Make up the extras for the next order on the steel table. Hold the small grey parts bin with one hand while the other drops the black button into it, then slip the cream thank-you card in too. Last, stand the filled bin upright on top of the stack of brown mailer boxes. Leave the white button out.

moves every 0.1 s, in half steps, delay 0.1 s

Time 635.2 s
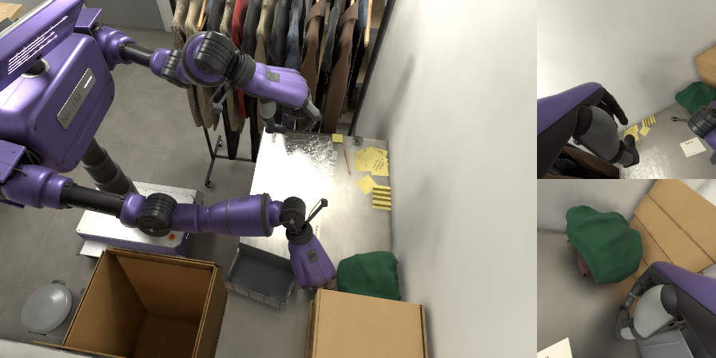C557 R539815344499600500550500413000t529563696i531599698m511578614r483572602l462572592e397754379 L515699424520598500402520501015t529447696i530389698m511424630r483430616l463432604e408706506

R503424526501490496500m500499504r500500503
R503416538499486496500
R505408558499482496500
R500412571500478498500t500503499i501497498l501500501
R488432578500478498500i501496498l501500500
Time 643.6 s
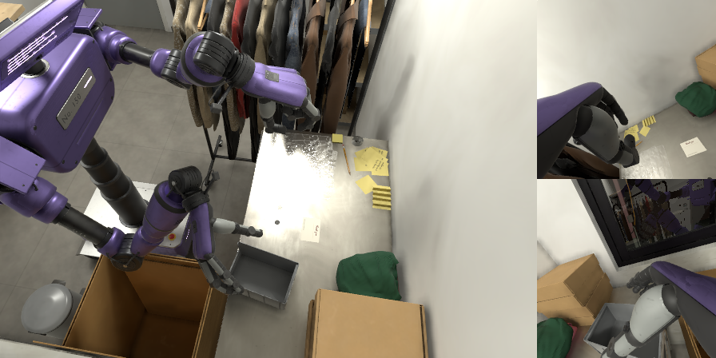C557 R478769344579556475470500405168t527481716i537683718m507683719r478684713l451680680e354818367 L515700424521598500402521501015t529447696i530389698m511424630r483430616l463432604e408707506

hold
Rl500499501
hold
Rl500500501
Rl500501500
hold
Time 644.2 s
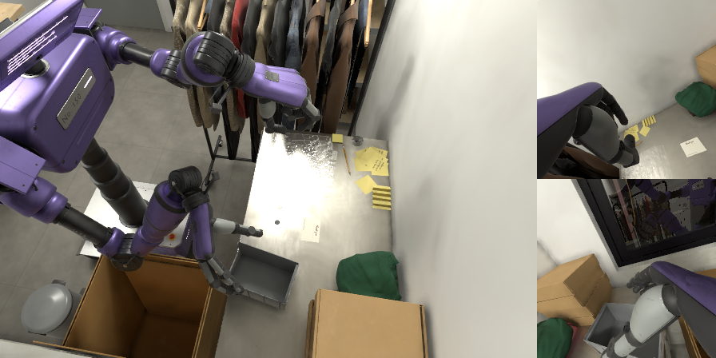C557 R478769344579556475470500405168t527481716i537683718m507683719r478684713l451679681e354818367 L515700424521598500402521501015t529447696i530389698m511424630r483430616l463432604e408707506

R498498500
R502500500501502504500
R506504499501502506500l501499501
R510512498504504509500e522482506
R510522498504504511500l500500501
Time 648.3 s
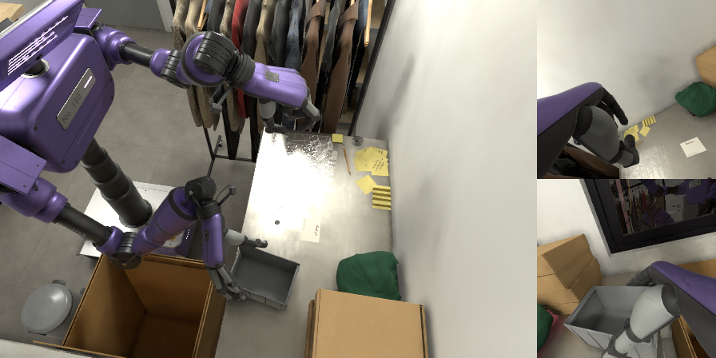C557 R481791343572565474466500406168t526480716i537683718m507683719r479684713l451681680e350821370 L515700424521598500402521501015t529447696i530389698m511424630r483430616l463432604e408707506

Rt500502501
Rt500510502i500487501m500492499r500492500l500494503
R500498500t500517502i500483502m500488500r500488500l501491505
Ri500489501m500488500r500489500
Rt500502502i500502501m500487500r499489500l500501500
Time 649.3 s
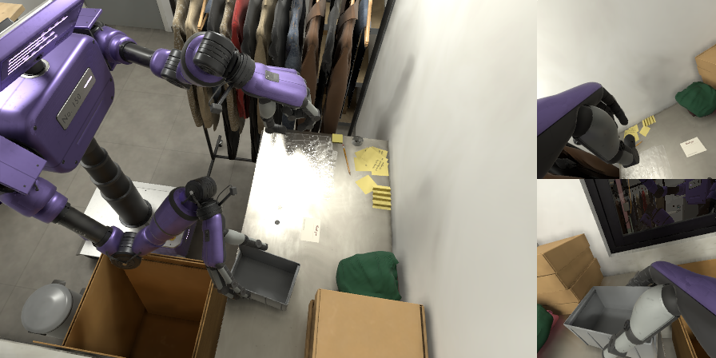C557 R482791343572565474466500406154t527491719i537671719m507671719r478671713l451675683e351821370 L515700424521598500402521501015t529447696i530389698m511424630r483430616l463432604e408707506

R500498498r500495501l500499500
Ri499477502m501489500l500498501
R502498500l500497502
R502498500l500497502
Rt498528504i499478503l500499501
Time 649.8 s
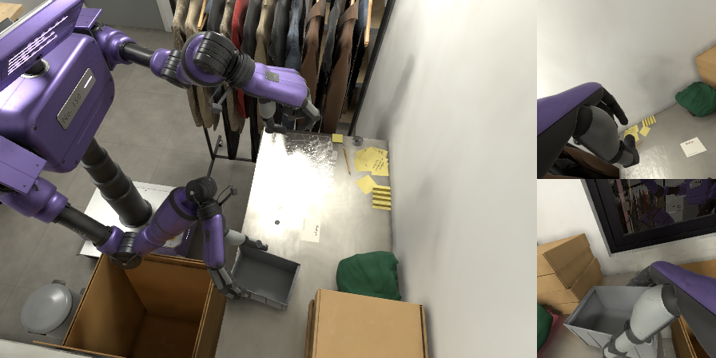C557 R482791342571565474466500406151t527493719i537670719m507670719r478670713l451674684e351821370 L515700424521598500402521501015t529447696i530389698m511424630r483430616l463432604e408707506

R500498500 L496504501500502500500
L495516497500504500500e506498511
Rl500503498 L495536493500506502500e514502522
Rl500504498 L494554489501510504500e517512527
Rt498527504l500505497 L491574485499514506500e523526536
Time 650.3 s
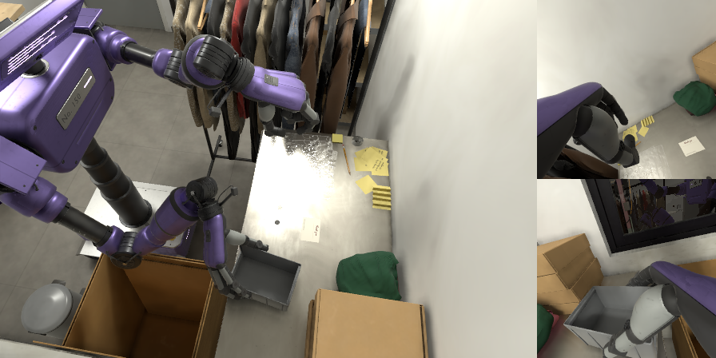C557 R483791342571565474466500406151t526493719i537670719m507671719r478670713l451675683e351820371 L514705423521598500402521504015t529447696i530389698m511424630r483430616l463432604e412711511

L490594481500518508500e527530544
R498496500 L492602479500520508500e528526548
R498494500 L492604479500522510500e523520546
R498488500 L490602478498522511500e519520545
R498478500500498498500 L490600478498522511500e516512540
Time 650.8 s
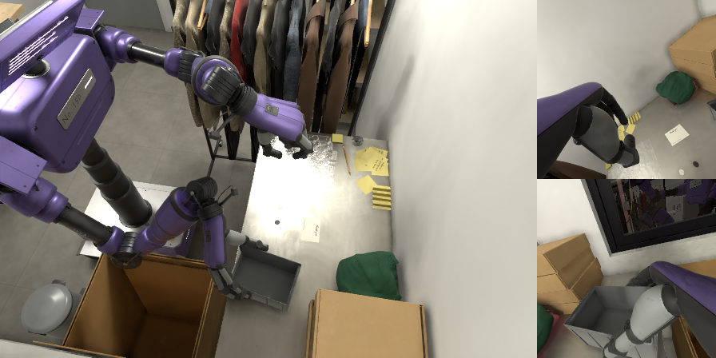C557 R483791342571565474466500406151t525493719i537670719m507671719r478671713l451679680e351820370 L512734416516599500404516523015t529447696i530389698m511424630r483430616l463432604e419719525

R496470499500494498500 L488600480498520511500e513506536
R495466493500490498500 L488596480498518511500e510500529
R495468485498484498500 L488594478496520509500e510500522
R495476483500478500500t500526504 L490596478496520509500e506500519
R494484479500474500500 L490598478495520507500e504504511
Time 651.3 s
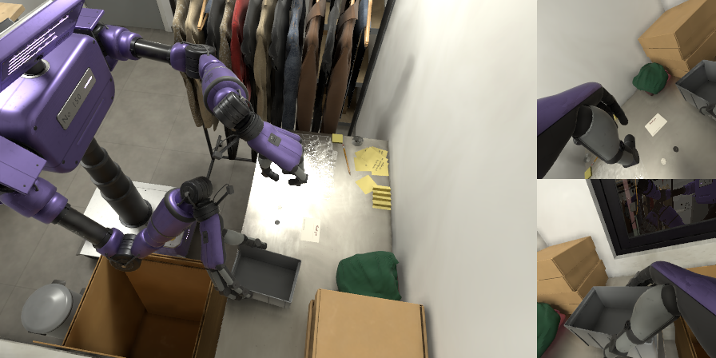C557 R483785341574565481475500403151t525493719i537670719m507671719r478671713l451679680e350820364 L509760410510600501408509539015t529447696i530389698m511424630r483430616l463432604e422718534

R495490474500470498500 L488600478497520507500e500508502
R492494471499468496500 L488600478497518507500e498510490
R493496473499468496500 L490596480497518507500e495532483
R495494474497468496500 L490592480497518505500e493552477
R495490473497468496500t502526504r500495501 L490592481497516505500
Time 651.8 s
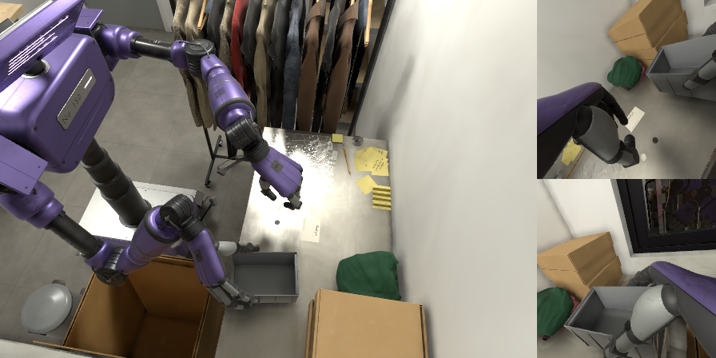C557 R482784336576565505506501400151t524493719i537670719m507670719r478671713l451679680e337822349 L506787404503600501416501555015t529447696i530389698m511424630r483430616l463432604e422720533

R492494471500468498500 L491592483496512503500
R496494470500470498500e463490446 L493584485496508501500
R497494474500470498500e465486446 L495572495496504499500
R495494474499470496500e468486449 L494556501
R495492474499474496500e476486458 L496542501498500498500
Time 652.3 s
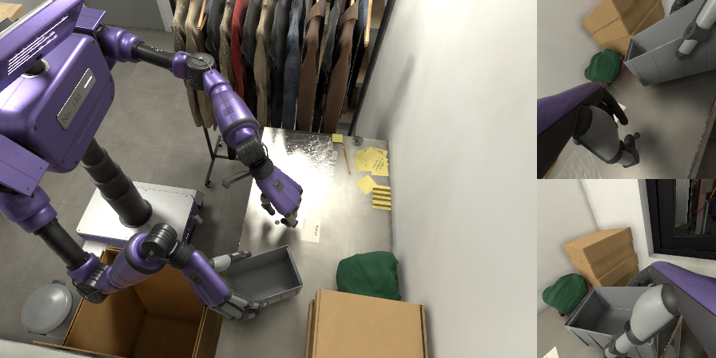C557 R482783331570565529537500407150t525493719i537670719m507670719r478670713l451679680e326819333 L505810400499600501422499562015t529447696i530389698m511424630r483430616l463432604e421733531

R495494476499480496500 L496532501
R495494483499488496500 L496518501
R496496491502492498500 L496510503
R497496494t501524504m500491501 L496504503
R497496496500502498500
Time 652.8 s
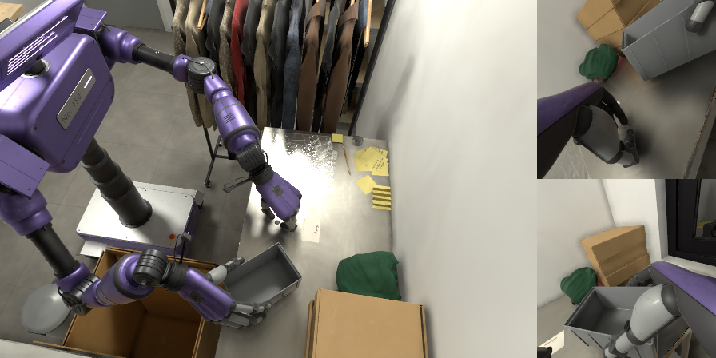C557 R482782327564565541553500415150t525493719i537670719m507670719r478670713l451679680e322816326 L505817400500600500422500562015t529447696i530389698m511424630r483430616l463432604e421736531

hold
hold
hold
hold
hold
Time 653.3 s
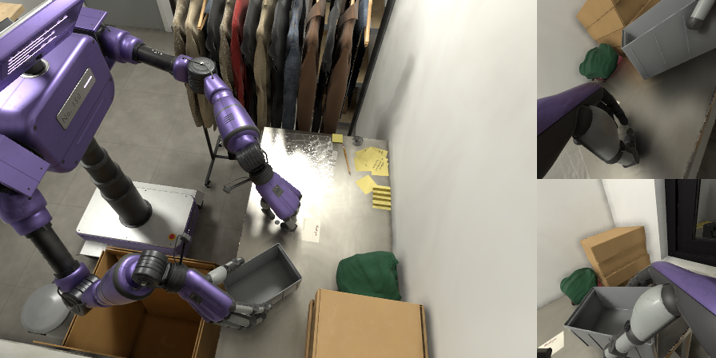C557 R482782327565565540552500415151t525492719i537669719m507670720r478670713l451679680e321816326 L505817400500600500422500562015t529447696i530389698m511424630r483430616l463432604e421736531

R498498500 L498496502
hold
hold
hold
hold
L494496501
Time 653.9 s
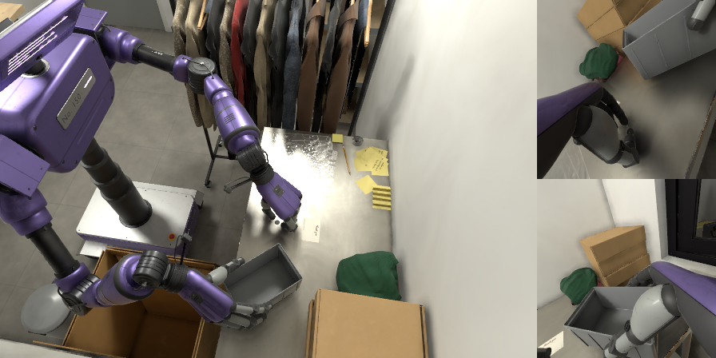C557 R482783327565565540552500415151t525492719i537669719m507670720r478670713l451679680e321816326 L505817400500600500422500562015t529447696i530389698m511424630r483430616l463432604e421736531

L492498502
Rt502524504 L492500502
hold
L496500503
L496500503
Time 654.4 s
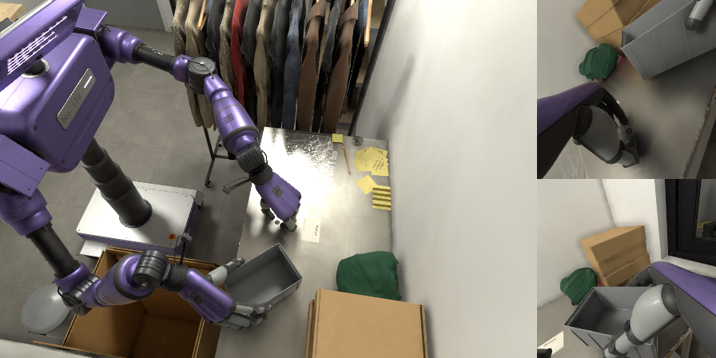C557 R482783327565565540552500415151t526492719i537669719m507670720r478670713l451679680e321816326 L505817400500600500422500562015t529447696i530389698m511424630r483430616l463432604e421736531

hold
Li499500500
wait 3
L496500503
Lt500495500i500504500
hold
Li501505501
Lt500498500i500505501
Lt500498500i501505500
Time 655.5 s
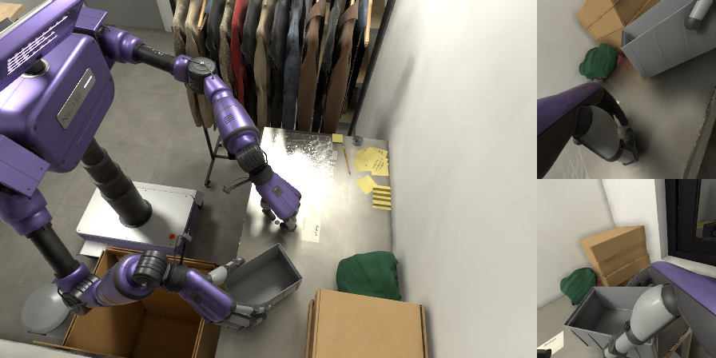C557 R482783327565565540552500415151t526492719i537669719m507670720r478670713l451679680e321816326 L505817400500600500422500562008t529443696i530392698m511424630r483430616l463432604e421737531

L494502501i501505500
Lt500497500i501505500m499499501
Li501505500
Lt500497500i500504501m499500500
Lt501496500i501504501
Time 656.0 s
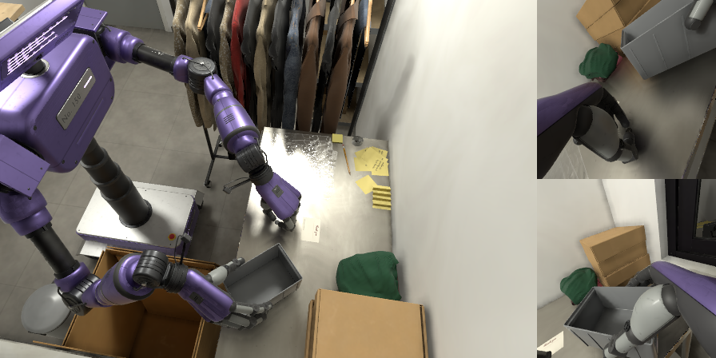C557 R482783327565565540552500415151t526492719i537669719m507670720r478670713l451679680e321816326 L505818400500600500422500562001t529439696i532400698m510424630r483430616l463432604e421737531

Li501504501
Lt500500499i500501499
Lt501498498i500503498m500500497r500499497l500500498
Lt501497498m501501494r500500495l501499495
Lt500496498i499503499r500500495
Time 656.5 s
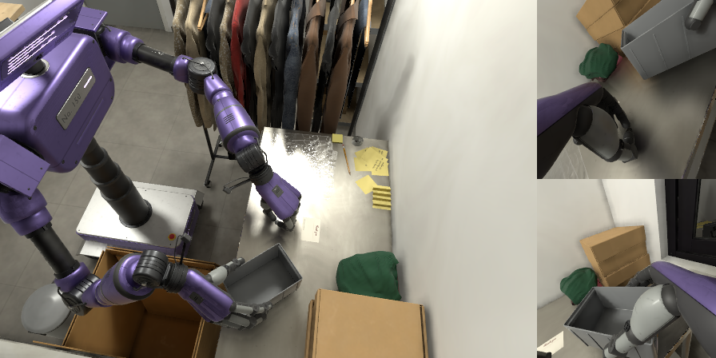C557 R482783327565565540552500415151t526492719i537669719m507670720r478670713l451679680e321816326 L505818400500600500422500562000t529439696i532401698m510424627r483429613l463431602e421737531

Lm501500494r500500495l501499496
Lm501500494r500499495l501499496
Lm500500494r500499495l501499496
Lm500500495r500499495l500499496
Lm500499496r499499495l500499496
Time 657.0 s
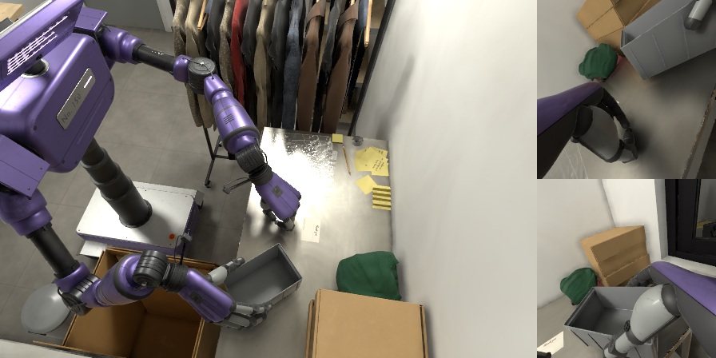C557 R482783327565565540552500415151t526492719i537669719m507670720r478670713l451679680e321816326 L504818400500600500422500562000t529439696i531401698m511425617r483429605l463429595e421737531

hold
R496496501502498498500 L497498505m500498497r499498497l500499497
R497496505502496498500 L497492505
R498496511500494500500t500525504r500495501 L496486503
R502496520500490500500 L496472499500502500500t501496499r500498499l501500500
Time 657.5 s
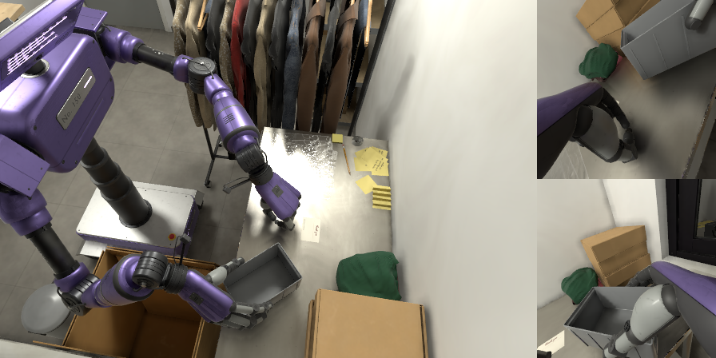C557 R482783328564564542555500416151t526492719i537669719m507670720r478670714l451679680e321816326 L505817400500600500422500562001t529439695i531401698m511422613r482427601l462428591e421736532

R502494530500484498500 L494458499t501497500i501502499m500500502r500499501l501501502
R504496544502476498500 L492438500500504500500m500500504r500500503l501501503
R506496554502472498500 L489420498500506500500m500501504l501501503
R507496558502470498500 L489406498500508500500t500498499i500503499m500501503r500501503l501501502e495462474
R505496558502470498500 L487400496502510500500e492454471
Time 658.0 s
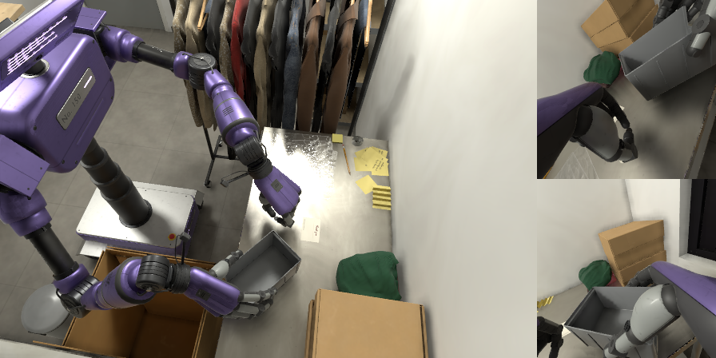C557 R484783339554565554570500429151t526492719i537669719m507670720r478669714l451679680e323813323 L504802400501600499424501565000t529438696i532401698m512423617r483427604l462429594e422728534

R504496554502470498500 L486394492502510502500t500497499i500504499r499500500l501500500e487436466
R507494556502470498500 L484394493500510502500t500496499i500504498m500499499r500499498l501499499e489436463
R507496558502470498500 L484404493500512502500i501505498m500499497r500499497l501499498
R509494559502470498500 L480422492500516502500r500499497l500499498
R508498562502472498500 L473446487500522502500m500499497l500499498e486484460
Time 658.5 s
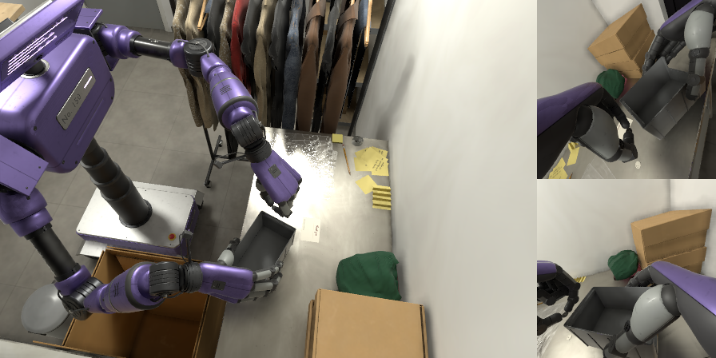C557 R485783358533565569590500457151t525492719i537669719m507670720r478669714l451679680e329808321 L500775398501600500432501574000t529438696i531401698m512423615r483427603l462429593e422713533

R509498559502472498500e526492517 L468464482500526500500t501495498r499499498e487484466
R510496561502472498500e557484520 L464480482500526500500e487500466
R509496559500472498500e564484524 L464498484500524500500
R510496551502476498500 L473518487500520500500
R505494538502484498500 L480530490498516502500
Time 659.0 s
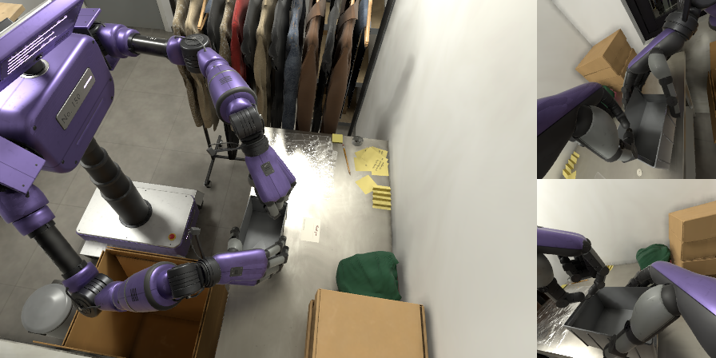C557 R487784373514565575598500482151t525492719i537669719m507670720r478669714l451679680e340803324 L493772394502600500450500586001t529438696i531401699m512422613r482426601l462428592e421711532

R499494525502492498500 L482542493498510502500
R499494516502496498500 L489550498
L496548503
L496540503t500497498i500504498
L496526503500500500500t500497499m500501503r500501502l501501502
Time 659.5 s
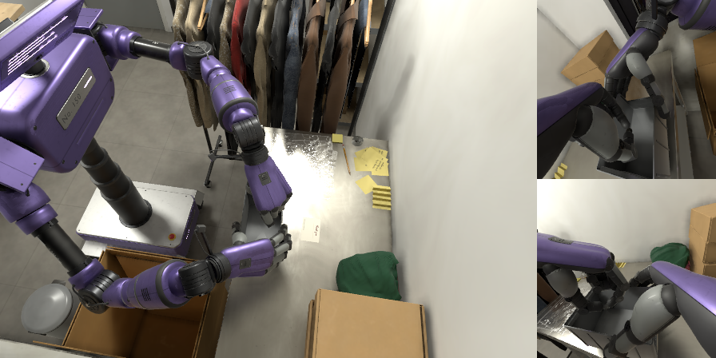C557 R488784378508564576599499489151t525492719i537669719m507670720r478669714l451679680e343802326 L491785392501600500455500589001t529438696i531401699m512422613r482426601l462428592e422719532

L494512501i500503498m500501504r500501503l501501503
L494504501r500501503l501501503
R498498500 Lm499500503r500501502l501501502
hold
hold
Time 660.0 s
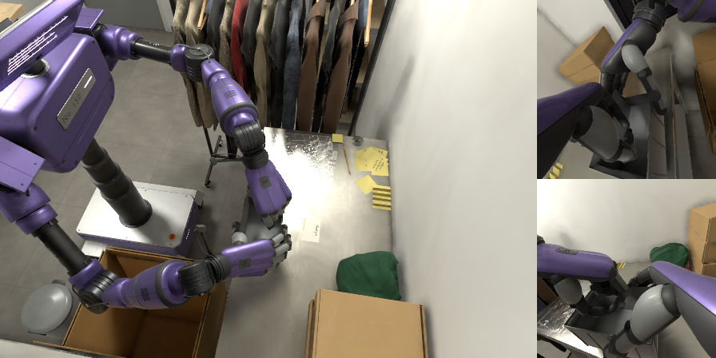C557 R488784378509564576599499489151t525492719i537669719m507670720r478669714l451679680e343803326 L491788392500600500455500589000t528438696i531401698m511423618r482427605l462429595e422720532

hold
hold
hold
R496494501
L496496501
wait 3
Lt500498499i500502499
Lt501500500i500501500l500500501
